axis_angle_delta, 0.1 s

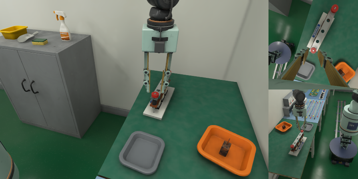R 478 -573 161, 0 0 -100, 21 -98 1, 46. Base. Camera -114 -666 543, 79 25 -56, 30 -95 0

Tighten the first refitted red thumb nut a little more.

position: 0.1 -0.1 -0.1; rotation: 0.16 0.63 -0.76 0.3
base: 0.0 0.0 0.0
